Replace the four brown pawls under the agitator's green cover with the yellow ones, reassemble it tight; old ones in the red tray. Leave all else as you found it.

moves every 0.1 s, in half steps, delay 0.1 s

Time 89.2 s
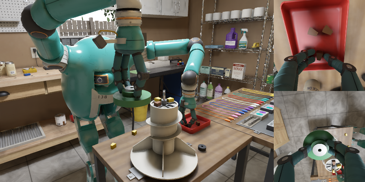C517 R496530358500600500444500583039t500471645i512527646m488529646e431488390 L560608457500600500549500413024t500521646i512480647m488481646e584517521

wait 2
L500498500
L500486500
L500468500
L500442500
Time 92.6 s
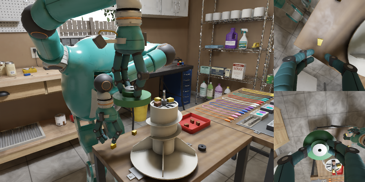C517 R496530358500600500444500583039t500471645i512527646m488529646e431488390 L469600411500600500594500466027t500522646i512479646m488478646e530521449

L501500502m500501500
L506508521500502500500
L512516538
L513524536
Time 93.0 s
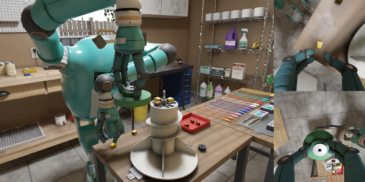C517 R496530358500600500444500583039t500471645i512527646m488529646e431488390 L470602415500600500594500465026t500522646i512479646m488479646e533521450

L510530524
L504532514500502500500e502510501
L501528504t500496500i500503500m500504500
L500518500t500495500i500504500
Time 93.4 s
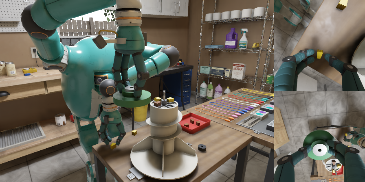C517 R496530358500600500444500583039t500471645i512527646m488529646e431488390 L471608419500600500593500464026t500522646i512479646m488479646e535523451

Lt500495500m500505500
Lt500495500i500504500m500505500
Lt500495500i500504500m500505500
Lt500495500i500504500m500505500
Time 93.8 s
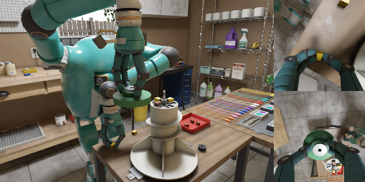C517 R496530358500600500444500583039t500471645i512527646m488529646e431488390 L471609419500600500593500464014t500516646i512484646m488485646e534524451

Lt500495500i500504500m500505500
Lt500498499i500501500m500501500
Rt500527490i500483495m500477492 Lt500495497i500503498m500503498
Lt500492496i500505498m500505497
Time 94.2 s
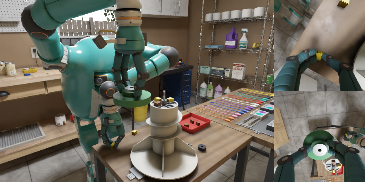C517 R496530358500600500444500583039t500471645i512527646m488529646e431488390 L471609419500600500593500464012t500514646i512484647m488487647e534524450

L500500500
L500490500i500506498m500506498
L500476500
L502458499500502500500
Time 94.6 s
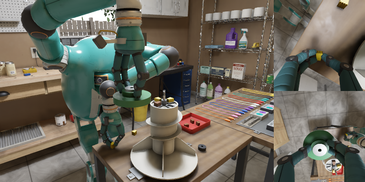C517 R496530358500600500444500583039t500471645i512527646m488529646e431488390 L471607419500600500593500464011t500513645i512484646m488487646e534523451

L507438496500508500500
L526420487500530500500
L544406478502550499500
L553402474502560499500
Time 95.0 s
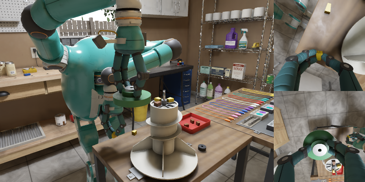C517 R496530358500600500444500583039t500471645i512527646m488529646e431488390 L475593417500600499586500450011t500513645i512484646m488487646e537516452

L555402471501566502500
L555406473501566502500
L557404473500566500500
L555404471500566500500
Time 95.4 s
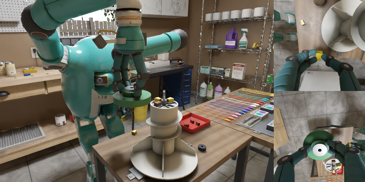C517 R496530358500600500444500583039t500471645i512527646m488529646e431488390 L487571411499600500553500415011t500513645i512484646m488487646e545506458

L555404471500566500500
L555404473499566498500
L556406471499566498500
L556408471500568500500
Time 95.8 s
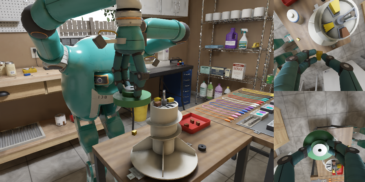C517 R496530358500600500444500583039t500471645i512527646m488529646e431488390 L500550404500600500506500400011t500513645i512485646m488487646e548499462

L560410470500570500500
L570416465500570500500
L575434462500570500500e477468498
L575482462500564500500e483480498
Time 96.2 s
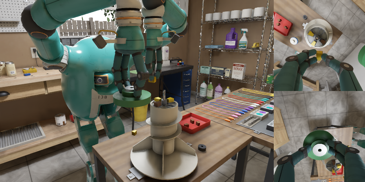C517 R496530358500600500444500583039t500471645i512527646m488529646e431488390 L514531397499600500456500410011t500513645i512485646m488487646e546493463

L569530463498552499500e500516492
L547570475499532498500e514540492
L522580488499514498500
L506566498
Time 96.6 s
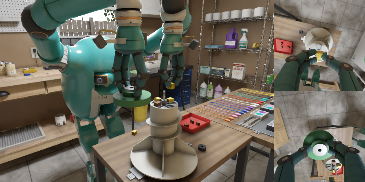C517 R496531358500600500444500583039t500471645i512527646m488529646e431488390 L527539390500600501429500429011t500513645i512485646m488487646e545494461

L500540500498502501500
L500522500
L500512500
hold
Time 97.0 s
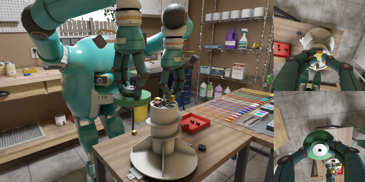C517 R496530358500600500444500583039t500471645i512527646m488529646e431488390 L527547390500600500428500430011t500513645i512485646m488487646e548500462

hold
hold
L501508498500514500500
L501516498500526500500
L500516500500518500500
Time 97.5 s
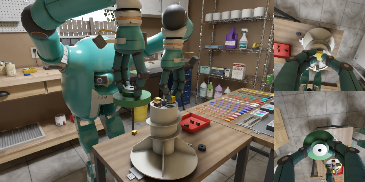C517 R496530358500600500444500583039t500471645i512527646m488529646e431488390 L527548390500600500425500434011t500513645i512485646m488487646e548500461

L499512502
L499508502
L499506502500500500500
L499506502
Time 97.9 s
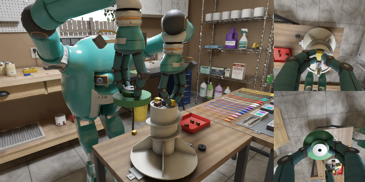C517 R496530358500600500444500583039t500471645i512527646m488529646e431488390 L527551390500600500420500440011t500513645i512485646m488487646e549502462

L499506502
L498506501
L500506500
hold
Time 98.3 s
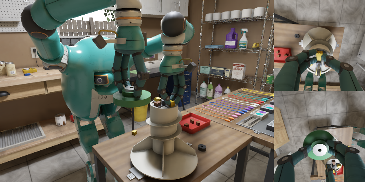C517 R496530358500600500444500583039t500471645i512527646m488529646e431488390 L526552390500600500420500440010t500513645i512485646m488487646e550503462

hold
hold
L500502500
Lt500495498i500505498m500504499
L500502500t500498500i500502500m500501500
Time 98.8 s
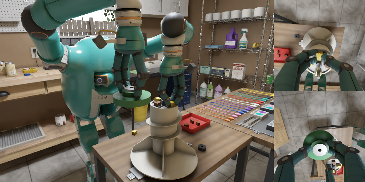C517 R496530358500600500444500583039t500471645i512527646m488529646e431488390 L527553390500600500420500440010t500513645i512485646m488488646e550503462

Lt500501500i500499500m500499500
Lt500502500i500498500m500498500
Lt500503500i500496500m500496500
Lt500504500i500495500m500495500
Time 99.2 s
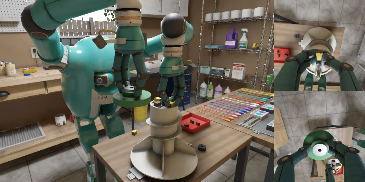C517 R496530358500600500444500583039t500471645i512527646m488529646e431488390 L527553390500600500420500440013t500515646i512483646m488486646e550503462

Lt500506500m500494500
Li500498500
Lm500497500
hold
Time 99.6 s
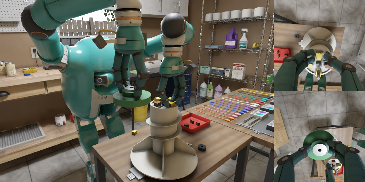C517 R496530358500600500444500583039t500471645i512527646m488529646e431488390 L527553390500600500420500440025t500521646i512479646m488480646e550503462

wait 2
L500498500
L500488500
L500476500500504500500
L494468500500528500500
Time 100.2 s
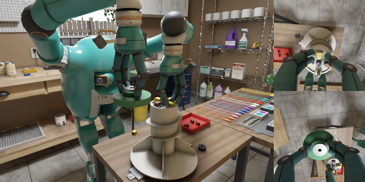C517 R496530358500600500444500583039t500471645i512527646m488529646e431488390 L527551390500600500420500440026t500522646i512479646m488479647e549502462

L486464502500554500500
L478470504500580500500
L474478505500596500500
L474482505500602500500
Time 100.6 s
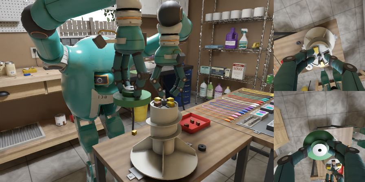C517 R496530358500600500444500583039t500471645i512527646m488529646e431488390 L522544391500600500400500493026t500522646i512479646m488479647e547499461

L476482504500604500500
L476492504500602500500
L478506504500594500500
L486520502500560500500
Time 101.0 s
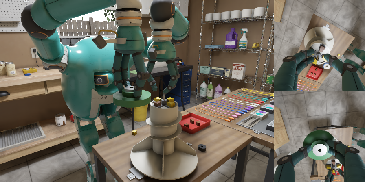C517 R496530358500600500444500583039t500471645i512527646m488529646e431488390 L517542392500600500423501563026t500522646i512479646m488479647e546500460

L494526502501524502500
L498522501501506502500
L500512500500502500500
hold
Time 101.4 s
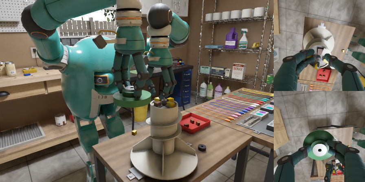C517 R496531358500600500444500583039t500471645i512527646m488529646e431488390 L516546392500600500430500572026t500522646i512479646m488479647e546502460

L500502500
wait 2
L498512501
L494524502
L496528501
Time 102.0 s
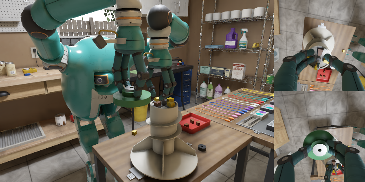C517 R496530358500600500444500583039t500471645i512527646m488529646e431488390 L516548392500600500430500572026t500522646i512479646m488479647e547503460

L498524501t500496500i500504500m500504500
L500516500t500495500i500505500m500505500
Lt500495500
Lt500495500i500505500m500505500
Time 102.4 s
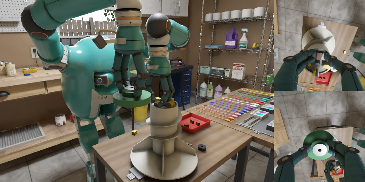C517 R496530358500600500444500583039t500471645i512527646m488529646e431488390 L516553392500600500430500572019t500518646i512482647m488483647e548506460

Lt500495500i500505500m500505500
Lt500495500i500505500m500505500
Lt500500499i500500499m500505500
Lt500496498i500503499m500502499
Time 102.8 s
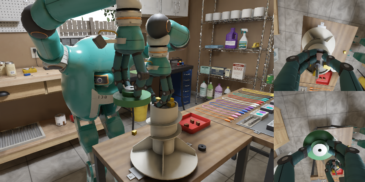C517 R496530358500600500444500583039t500471645i512527646m488529646e431488390 L516553392500600500430500572012t500515646i512485647m488486647e548506460

Lt500491496i500506497m500505497
Lt500487495i500509497m500506497
L500498500m500507497
L500488500t500490496
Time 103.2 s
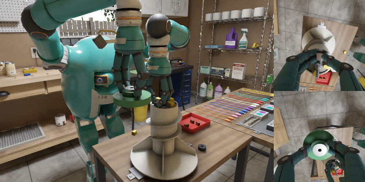C517 R496530358500600500444500583039t500471645i512527646m488529646e431488390 L516553392500600500430500572010t500514645i512486646m488487646e548506460

L500474500
L500454500
L501432502
L507410511500494500500e488448511
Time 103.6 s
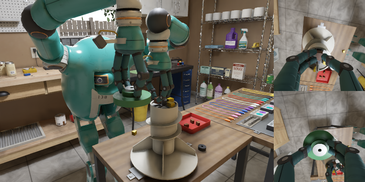C517 R496530358500600500444500583039t500471645i512527646m488529646e431488390 L516545392500600500430500572010t500514645i512485646m488487646e546501460

L519404526500488500500e498428525
L543436553500474500500e538446552
L563478576500462500500
L572530585502454499500
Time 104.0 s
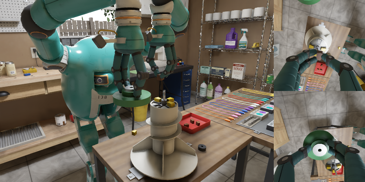C517 R496530358500600500444500583039t500471645i512527646m488529646e431488390 L520529398500600499423500564010t500514645i512485646m488487646e548490466

L566556580500452500500
L558574572502454499500
L555580566502456499500
L552586563500456500500
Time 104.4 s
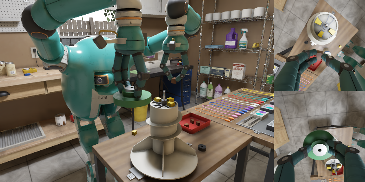C517 R496530358500600500444500583039t500471645i512527646m488529646e431488390 L537542417500600500404500530010t500514645i512485646m488487646e570497487

L550588564500456500500e543526571
L550590564502456499500e538534567
L549588560500456500500e534540566
L551590561500456500500
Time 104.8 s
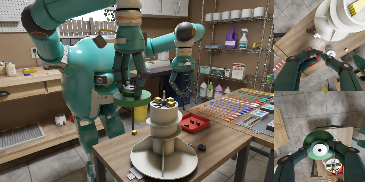C517 R496530358500600500444500583039t500471645i512527646m488529646e431488390 L548562431500600500400500496010t500514645i512485646m488487646e579504502

L551588561500456500500
L549588562500456500500
L549588562500456500500
L546582556500460500500
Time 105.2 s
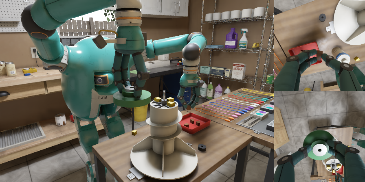C517 R496530358500600500444500583039t500471645i512527646m488529646e431488390 L559582445500600500407500463010t500514645i512485646m488487646e583511517

L542574551500464500500
L530554538500474500500
L519532524500484500500
L509516512500490500500
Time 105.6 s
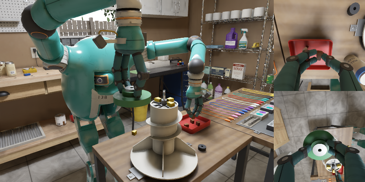C517 R496530358500600500444500583039t500471645i512527646m488529646e431488390 L567595454500600500418500443010t500514645i512485646m488487646e584514524

L506510507
hold
hold
hold
